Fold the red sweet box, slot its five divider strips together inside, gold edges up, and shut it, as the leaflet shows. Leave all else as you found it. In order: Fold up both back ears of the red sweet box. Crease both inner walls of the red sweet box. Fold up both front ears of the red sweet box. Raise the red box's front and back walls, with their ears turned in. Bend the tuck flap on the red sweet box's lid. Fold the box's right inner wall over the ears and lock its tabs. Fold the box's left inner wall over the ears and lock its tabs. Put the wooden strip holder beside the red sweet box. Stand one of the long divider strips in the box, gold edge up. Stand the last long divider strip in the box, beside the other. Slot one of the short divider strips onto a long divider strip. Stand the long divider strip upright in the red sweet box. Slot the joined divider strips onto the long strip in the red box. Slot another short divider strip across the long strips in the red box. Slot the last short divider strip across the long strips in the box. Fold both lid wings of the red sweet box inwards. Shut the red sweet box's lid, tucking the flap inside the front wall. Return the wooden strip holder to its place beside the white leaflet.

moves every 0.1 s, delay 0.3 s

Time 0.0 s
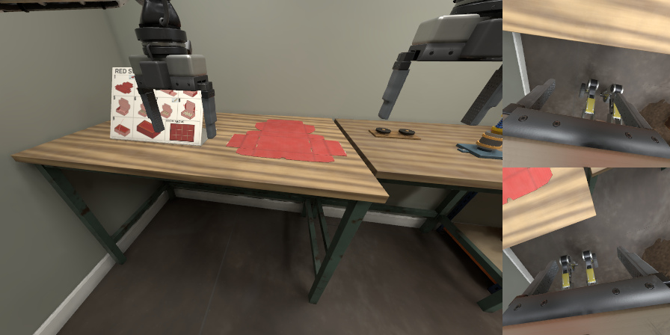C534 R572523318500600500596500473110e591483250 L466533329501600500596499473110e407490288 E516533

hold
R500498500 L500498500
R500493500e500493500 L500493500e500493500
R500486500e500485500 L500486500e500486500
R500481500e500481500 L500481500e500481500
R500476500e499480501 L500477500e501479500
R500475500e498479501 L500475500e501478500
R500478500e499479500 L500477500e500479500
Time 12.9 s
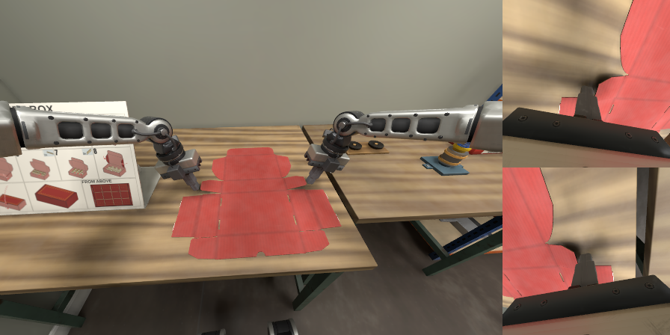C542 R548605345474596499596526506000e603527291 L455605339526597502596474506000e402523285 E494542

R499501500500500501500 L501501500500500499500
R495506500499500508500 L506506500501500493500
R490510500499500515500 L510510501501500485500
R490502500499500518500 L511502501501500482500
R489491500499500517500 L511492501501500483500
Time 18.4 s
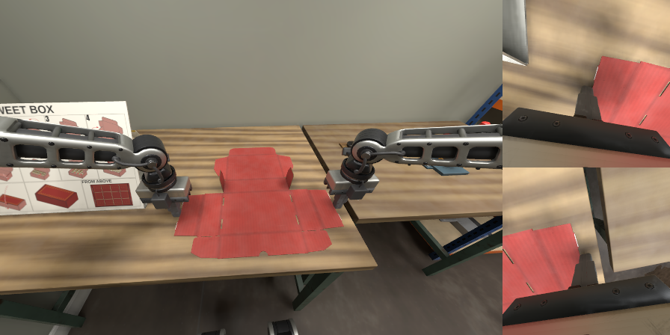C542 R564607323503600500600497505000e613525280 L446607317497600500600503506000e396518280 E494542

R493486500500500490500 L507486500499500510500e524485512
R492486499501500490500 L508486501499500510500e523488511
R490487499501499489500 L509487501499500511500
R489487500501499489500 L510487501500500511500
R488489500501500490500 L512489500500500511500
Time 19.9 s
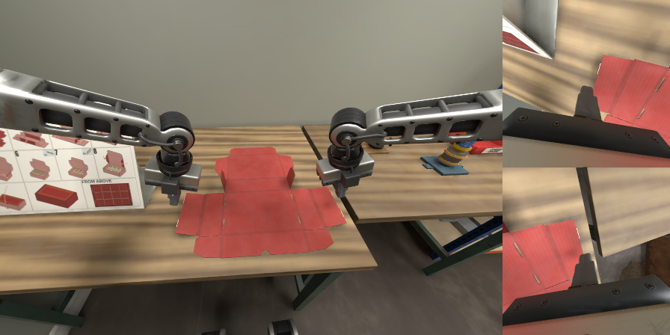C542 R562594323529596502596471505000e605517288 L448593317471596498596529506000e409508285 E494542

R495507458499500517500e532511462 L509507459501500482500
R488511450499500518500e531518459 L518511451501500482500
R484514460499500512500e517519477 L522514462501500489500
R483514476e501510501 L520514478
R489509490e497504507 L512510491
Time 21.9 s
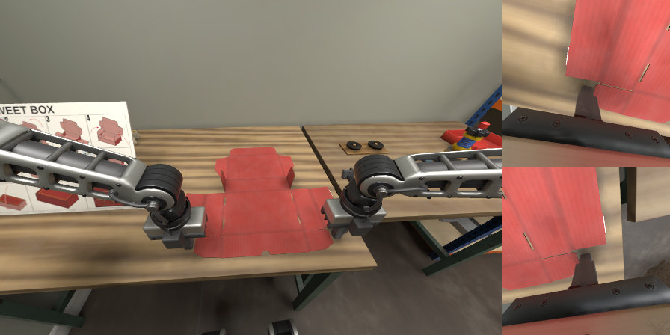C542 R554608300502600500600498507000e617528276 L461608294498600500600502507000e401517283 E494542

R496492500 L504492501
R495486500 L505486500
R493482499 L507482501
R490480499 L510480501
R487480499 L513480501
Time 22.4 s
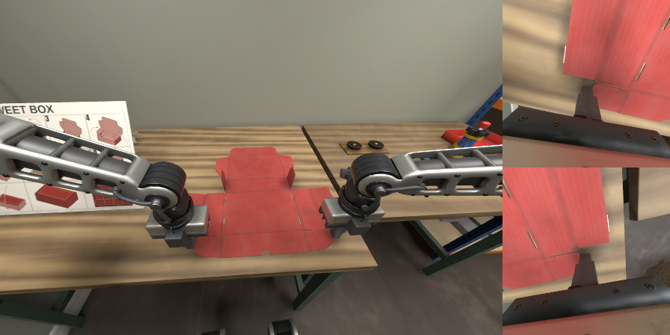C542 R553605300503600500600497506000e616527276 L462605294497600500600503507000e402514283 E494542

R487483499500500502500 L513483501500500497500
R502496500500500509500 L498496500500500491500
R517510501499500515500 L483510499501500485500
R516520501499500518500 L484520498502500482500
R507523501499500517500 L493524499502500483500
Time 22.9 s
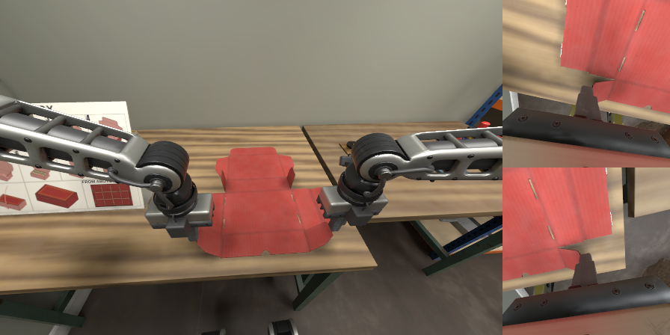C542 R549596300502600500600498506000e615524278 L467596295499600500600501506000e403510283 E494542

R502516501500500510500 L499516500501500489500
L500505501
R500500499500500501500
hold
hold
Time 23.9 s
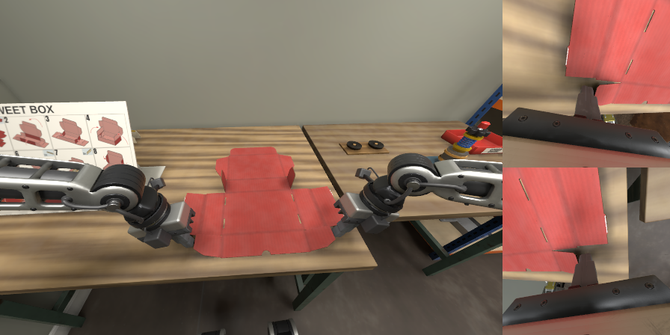C542 R553606300470595498595530506000e625532259 L463605294530595502595470506000e385523269 E494542

R486484500500500507500 L514484502501500493500
R484483499 L515484501
R483485499500500500500 L517485501500500500500
R482489499500500497500 L518489501500500503500
R481493499500500495500 L519493502500500504500
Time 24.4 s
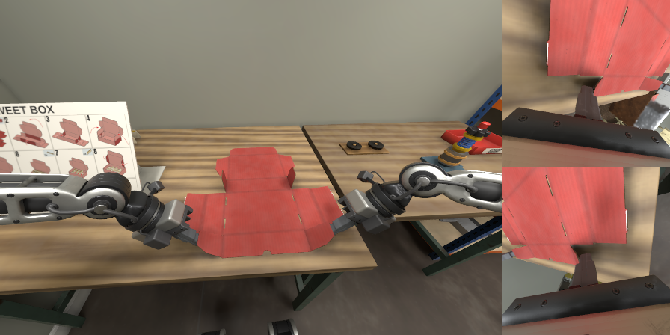C542 R546601300446584497584554506000e626533254 L470600295554584503584446505000e381527264 E494542

R481497499500500495500 L519497502499500505500
R480500499501500495500e488490527 L519500502499500505500
R480503499501500495500 L520504502500500505500
R481506498500500495500 L519507501500500505500e527493523
R482510498500500497500 L518510501500500504500
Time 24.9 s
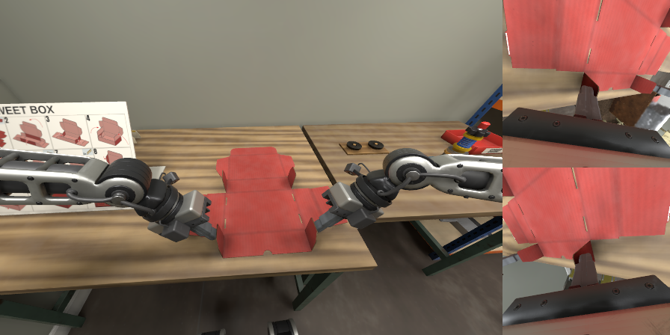C542 R536596299452588497587548506000e622530267 L480596295548588502587452506000e391522275 E494542

R483512499 L517511501
R486512499 L514512501
R489511499 L511511501
R492510499 L508510500
R495508500 L505508500
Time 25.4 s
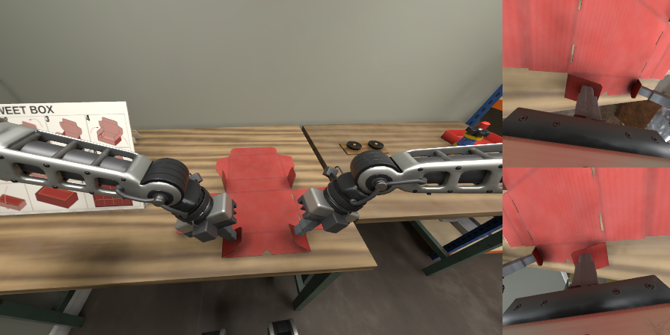C542 R526601298457590497590543506000e614528280 L490601296542591502590458506000e403522285 E494542

R497505500500500499500
L501501500
hold
hold
R504488500500501500500 L498490500499499500500
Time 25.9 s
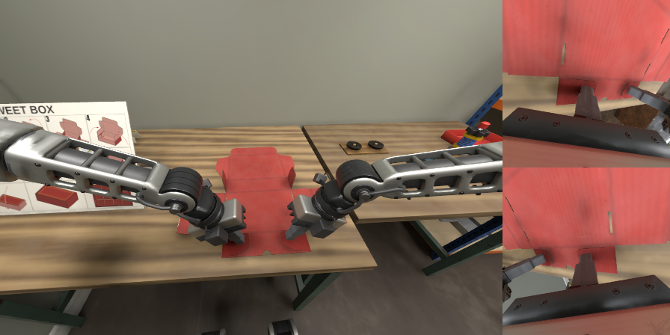C542 R523605298458591497591542506000e611529283 L493605296542591503590458506000e405524287 E494542

R509475501499505499500 L495479502498496500530
R516468501496514495500 L494473506496487501500
R520469501492524491500e509484486 L495475510492479503500
R519475500491530489500e502483494 L498483512489474503500e505484499
R516482500491531488540e496484501 L502491513489473503500
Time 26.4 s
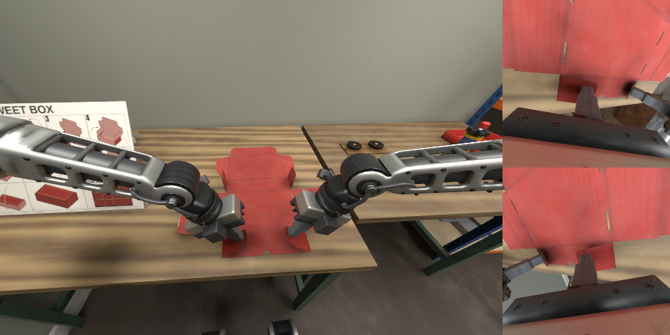C542 R525600298459591498591541503000e614527280 L492600297542591502590458509000e404522286 E494542

R513487499491532488540 L504494514489473504500
R510491499492533489540 L505495514489472504540
R506495500494533491532 L504497514489472502540
R504499500496534492500 L502500514489472501540
R502501499497535493500 L501504515490472500500
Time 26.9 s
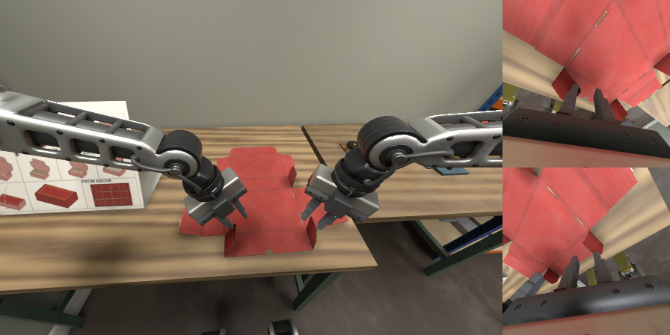C542 R535586298480598501581517444052e613518278 L492591304534594503574471561031e409513287 E494542

R501504499497534494500e488491511 L501507516491472499500
R501513499497533494500e485494514 L500509516491472498500
R500522499498531494500e486499516 L499512516491472498500
R499528499499521496500 L499522515491474498500
R498528499499509498500 L500531513492477498500e509514507
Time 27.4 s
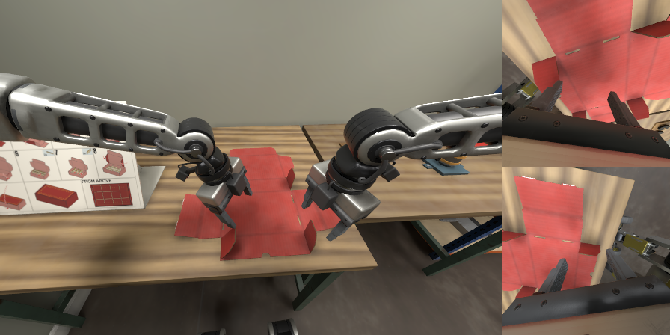C542 R537587298495600501532503405072e607514285 L493593312532595502531488594085e412515289 E494542

R499517500 L500527508496486499500
R500506500 L500518503
L500511500
L500509500
hold
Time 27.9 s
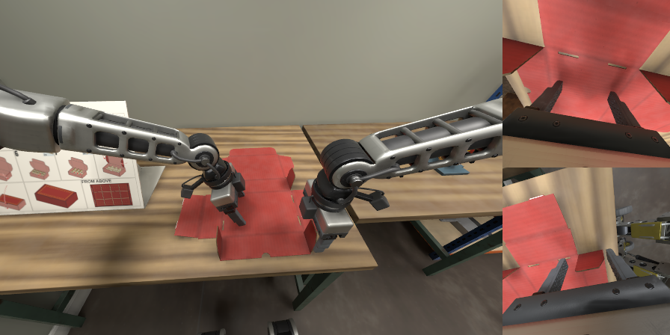C542 R536599297501600500507500400072e603517290 L493605319534594502493500600085e415521292 E494542

hold
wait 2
R498500502
R496500503
R497499504
R499496506500500501500
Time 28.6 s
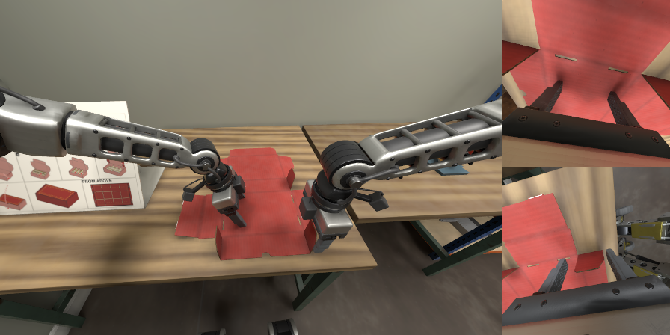C542 R536599298500600500507500400072e602517291 L493606319535594503493500600084e415521292 E494542

R500492509500500503500
R500490512500500506500
R499489516500500508500
R499489520500500510496
R498491523499500512500
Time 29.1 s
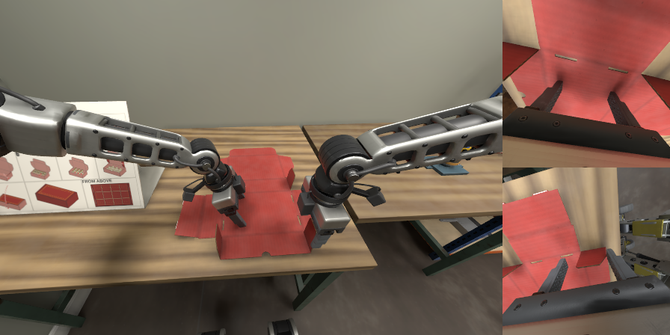C542 R535596300497600500507500400072e604517289 L493606319535594503493500600084e415521292 E494542

R498495525500500512493
R499501524500500509500
R499506523501500506500
R499510522e497503505
R500513520e492501509
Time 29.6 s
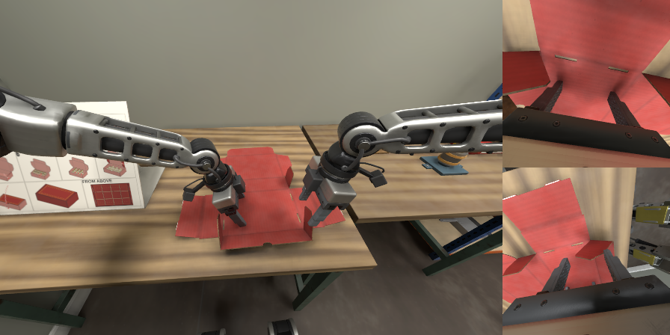C542 R534591311478597498507499400063e610520284 L493606320535594503492500600084e416521293 E494542

R500512514
R500509508
R500499510501500497500
R499489516501500494500
R498483532501500489500
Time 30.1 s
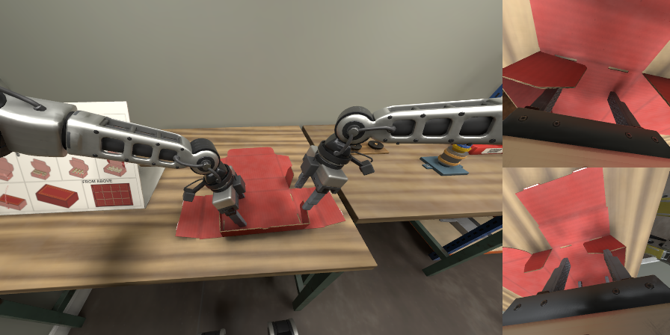C542 R534592320474597498507500400062e608520286 L493606319535594503492500600084e416521292 E494542

R497484545501500485460
R496491552502500486460e456488528
R497500553502500489460e457496525
R498515548501500494477e463509522
R498527540500500498500
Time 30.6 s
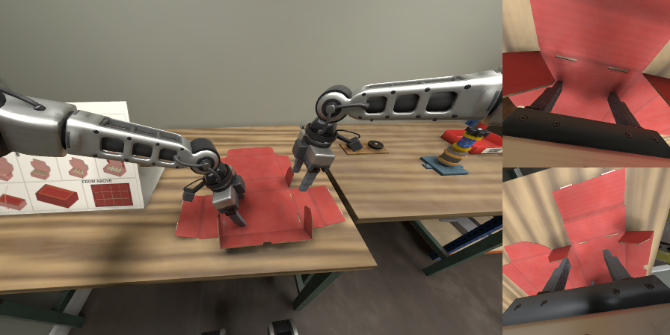C542 R533586336492600499507500400033e592514298 L493606319535594503492500600084e416521292 E494542

R499531524
R499528510
R500517502
hold
R500501501
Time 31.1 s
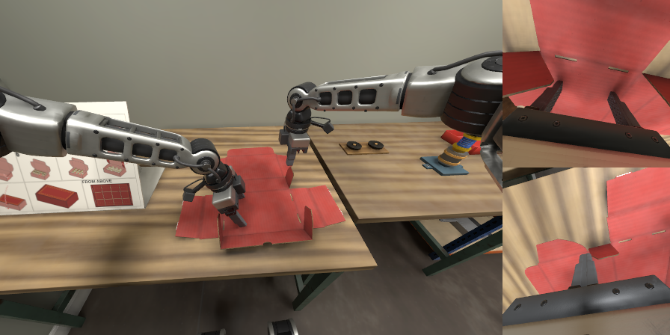C542 R531596356500600499507499400000e579522306 L493606319535594503492500600084e416521292 E494542

R500501501
hold
R498502500500498499500
R497501499500497499500
R498499497500498500500
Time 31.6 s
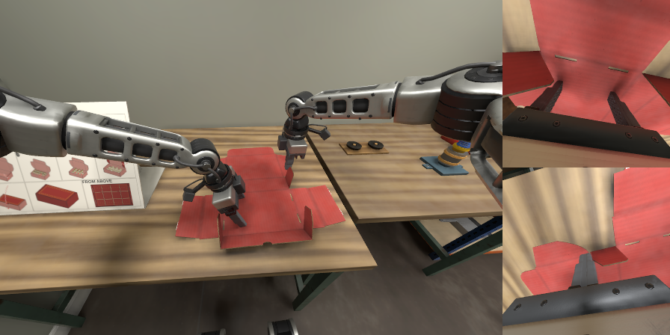C542 R531599356500600500507500400000e579523306 L493606319535594503492500600084e416521292 E494542

R500496496
R501493493503500502500
R501490490507500504500
R502488486511500506500
R502488482513501507500
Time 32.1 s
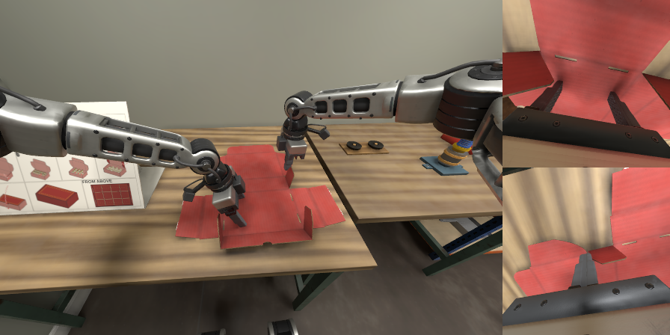C542 R531597354499600502510503401000e581521305 L493606319535594503492500600084e416521292 E494542

R503491477514501508500
R503495475513501508500
R503500475509501506500e523499482
R502505476505501503500e516499487
R502509477502501501500e510503492 L499508499
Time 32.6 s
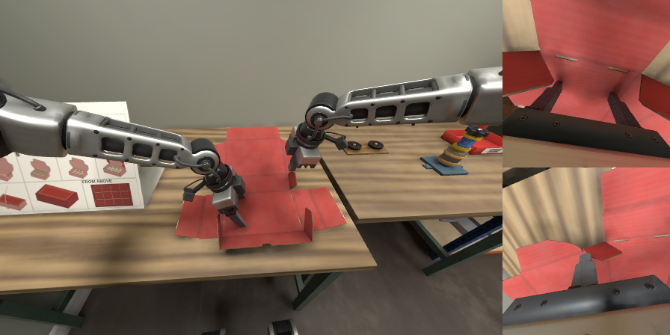C542 R532590344486595528507529405000e598516294 L493606319535594502494500600085e415522292 E494542

R503512479e508503494
R504511486
R503509493
R502509498
R502510499
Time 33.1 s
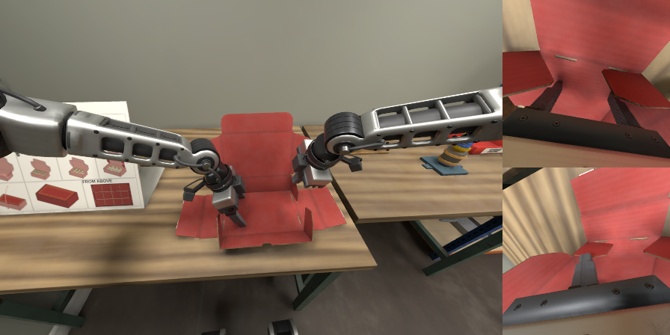C542 R532592333483593534505535406000e604516289 L493606319535594503494500600085e415522293 E494542

R502511501
R502512503
R502511504
hold
hold
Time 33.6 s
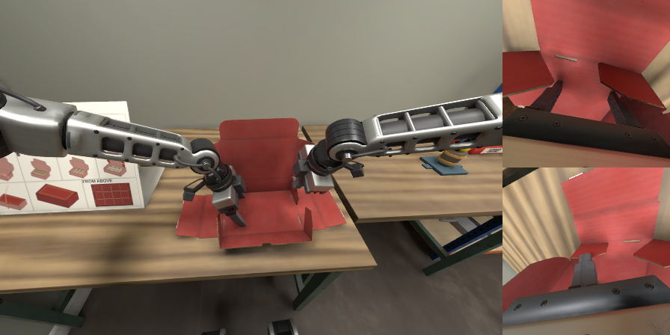C542 R533594331483593533505534406000e605517289 L493606320535594503493500600085e415522293 E494542

hold
L498496497
R502509506 L496482495
L492463493500499500500
L487454486500499501500
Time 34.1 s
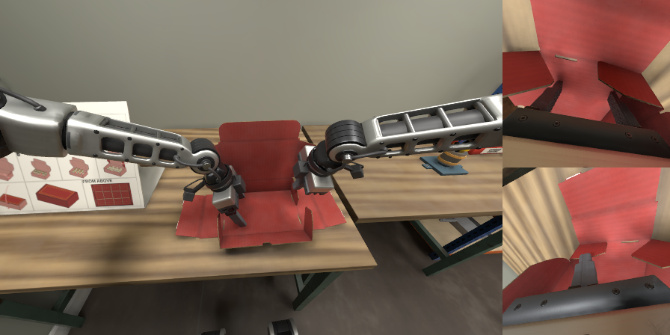C542 R533594331483593533505535406000e605517289 L493605318534594502493500600085e415521292 E494542

L479463474500500507500
L474479465499500514488e494466484
L479499469498500515500e505476493
L487513478498500511500e511489501
L494512489499500506500e508497503
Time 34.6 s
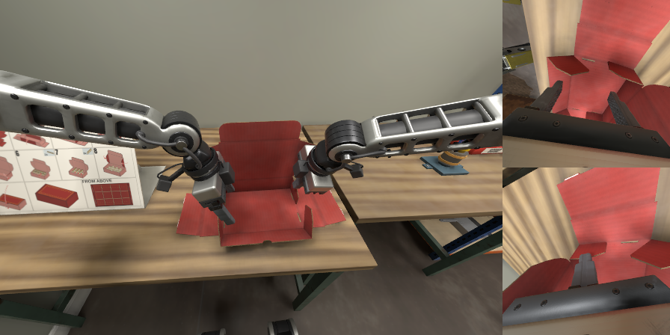C542 R533594332483593534504535406000e605517289 L484587307525597503492499600073e408506284 E494542

hold
L500501500
L500501501
hold
hold
L501501501
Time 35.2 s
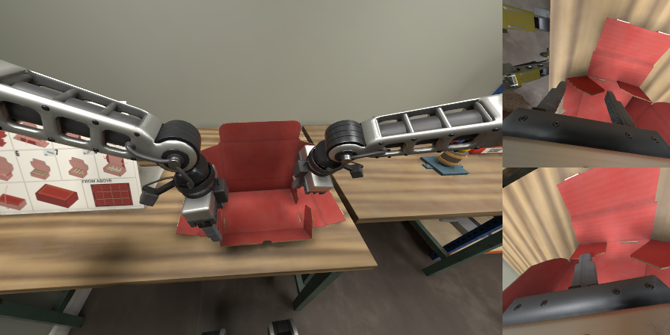C542 R533594332483593534505535406000e605517289 L480591301514599502492500600073e411503284 E494542

L501502502
hold
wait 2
L500503507
L499505513500500500496
L499503518500500495500
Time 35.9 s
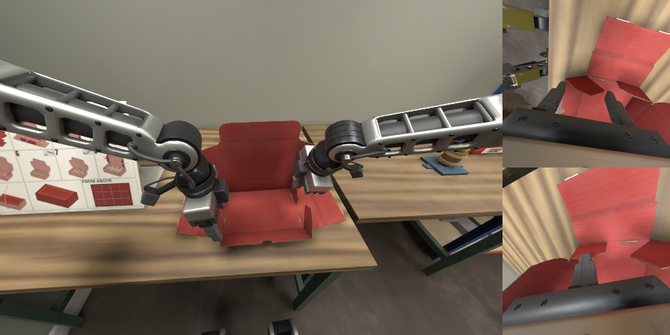C542 R533594332483593534505535406000e605517289 L481591301514599502492500600073e411503285 E494542

L499500521500500491494
L498500522501500492500
L498504521501500495500
L498506521500500497500
L498507520500500499500
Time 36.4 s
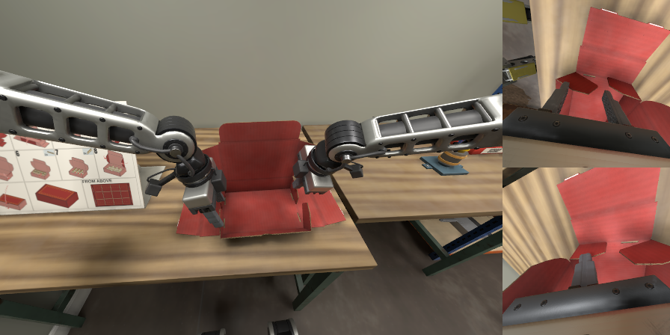C542 R533594332483593534505535406000e605517289 L480591310524597502492500600063e406509284 E494542

L499506515
L499505509
L500505505
L500506503
L500507502
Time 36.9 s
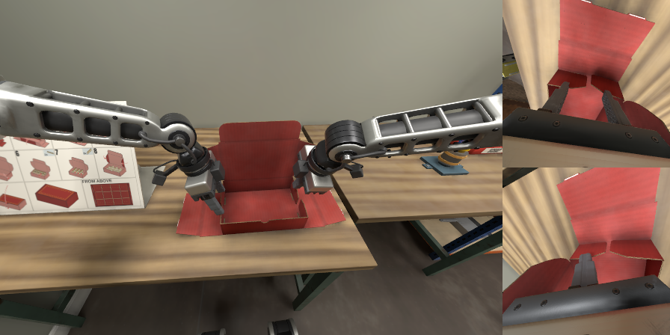C542 R533594332483593534505535407000e605517289 L479594319526597502492500600062e406513286 E494542

L500508502
L501508502
L503508502
hold
L503508502
hold
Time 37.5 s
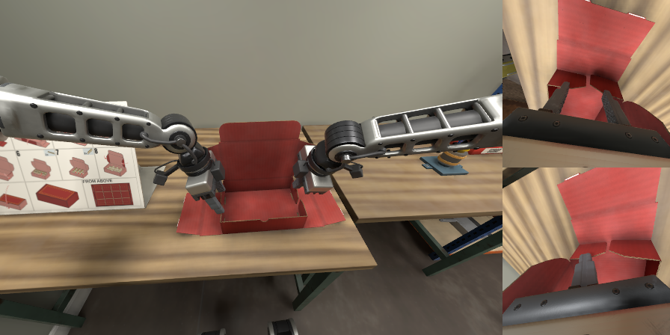C542 R533594332484592534504535407000e605518289 L479594319526597503492500600061e407513287 E494542

hold
R501497499498500499500
R501483497497500498540
R499464496496500497540
R497452493494500495538
R495448493492500494500e488470499
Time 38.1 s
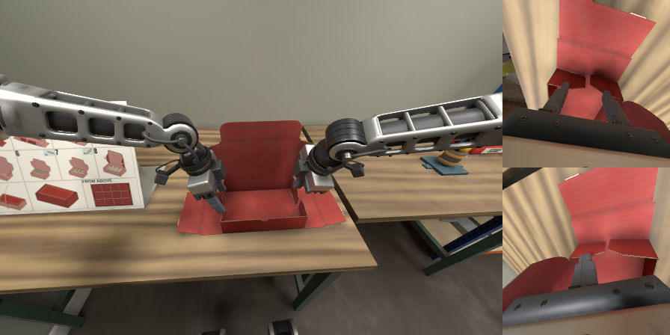C542 R533591331485593532505534406012e605516288 L480594319526596503492499600062e407513286 E494542

R495448493490501493500e483469501
R493448495490501493500e480472502
R491448497491500494500e479475503
R488448503492500496500e477478504
R486454510492500498500e474482507
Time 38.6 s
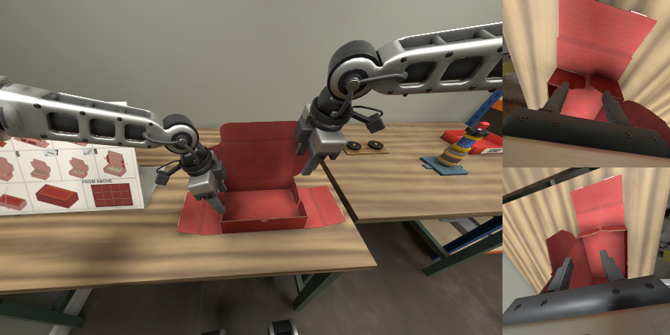C542 R530563327496598518507519402050e598501288 L480594319527596503492499600062e407513287 E494542

R487478522493500499500e473493513
R489502531495500499500e474503517
R493519525497500500500e483509515
R497524514499500500500
R500517506
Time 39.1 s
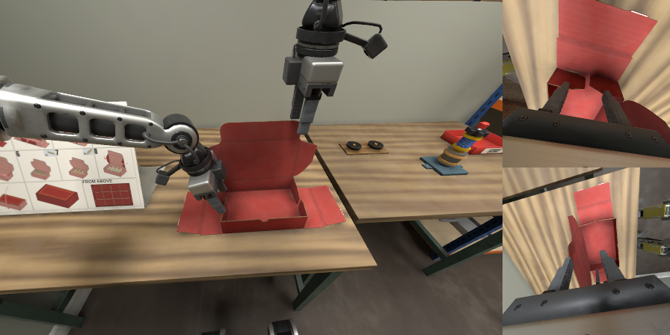C542 R524545335500600505507505400050e584495293 L480594319527596503492499600062e407513286 E494542

hold
hold
R501501501500500500460
R500501501500500500460
R500501501500500500460
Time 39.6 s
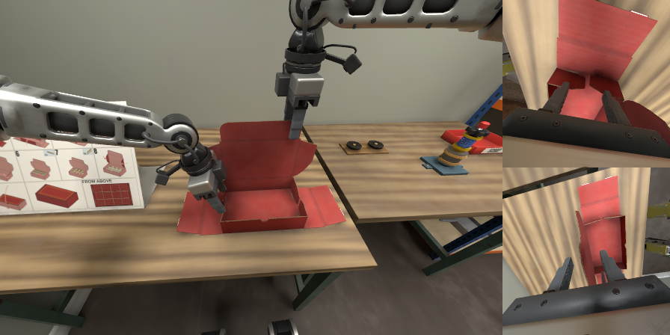C542 R523552338500600504508504400050e583498296 L480594319527596503492499600062e407513286 E494542

R500500501500500500489
hold
hold
R500500503
R499501512499500500500
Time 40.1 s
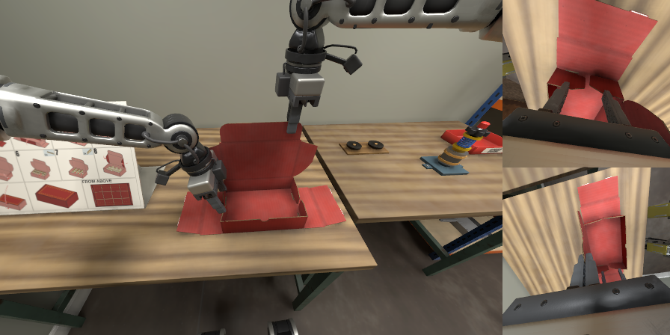C542 R523552338500600504507504400001e583498295 L480594319527596503492499600062e407513286 E494542

R498502522
R498504524506499501500
R498506522514499501500
R499506516516500501500
R499507512515500501500
R499507510515500501500
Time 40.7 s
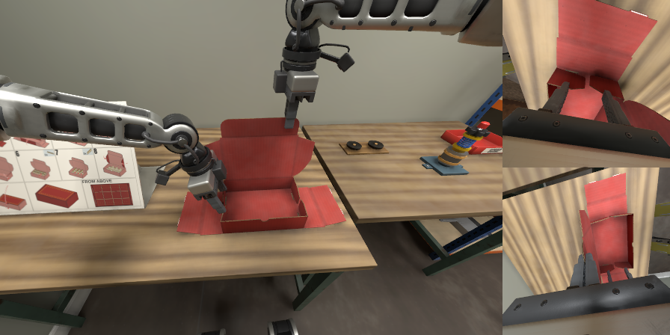C542 R523552346500600510507510401001e581499297 L480594320527596503492499600062e407513286 E494542

R500507509514500501500
R500507508515500501500e508497494
R500508508516500501500e508497494
R500508507516500501500e507499495
R500508507516500501500e506500497
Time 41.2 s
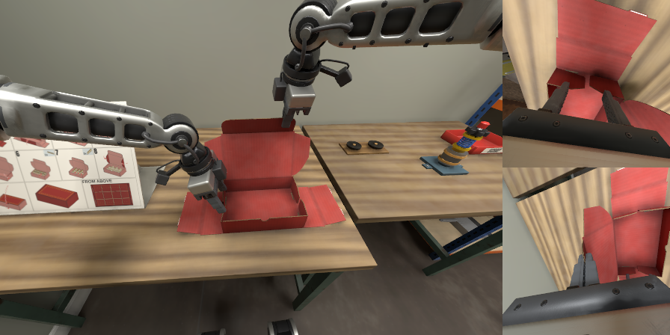C542 R522555352498593537507537407001e586498294 L480594320527596503492499600062e407513286 E494542

R500508506515500501500
R500508505513500501500
R500508505513500501500
R500508505513500501500
R501508504514500501500
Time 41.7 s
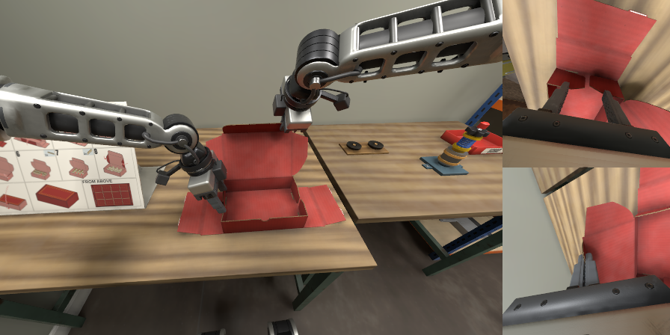C542 R522559355495578563506563422001e589499293 L480594320527596503492499600062e407514287 E494542

R501507503514500501500
R500505502508500500500
hold
hold
R501502502499501500533
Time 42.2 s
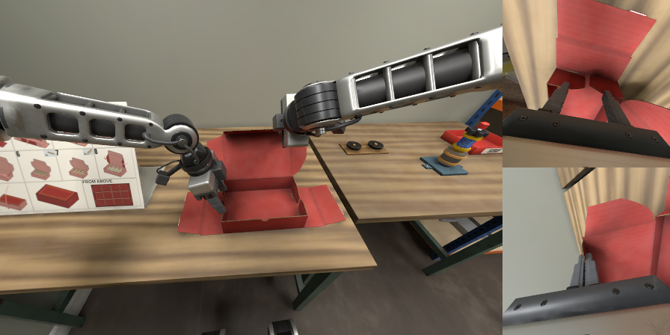C542 R522561356494559581505581442001e590503295 L480594320527596503492499600062e407514287 E494542

hold
hold
hold
R500500500499500500500
R500495496493500499500e499489494
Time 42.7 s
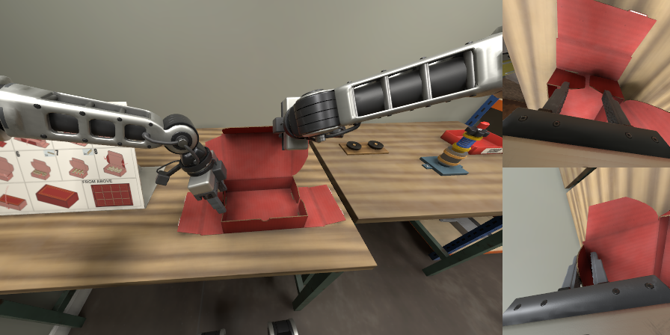C542 R522562356494559581504581441034e590503295 L480594320527596503492499600062e407514286 E494542

R501487490485500498500e501483490
R501474483477500498500e506490490
R503464475472500498500e507497493
R510462468470494496500e508496492
R521464464471487493500
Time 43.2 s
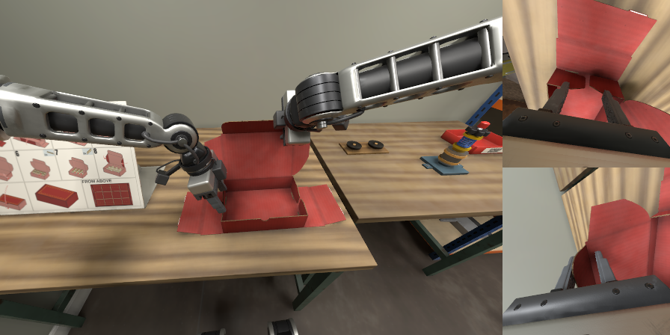C542 R522557353496571571506571430034e591498291 L480594320527596503492499600062e407514286 E494542

R531476465475479491500
R538494469480472490500
R539514477485468491500
R536529484489466492466
R532537490492465494500
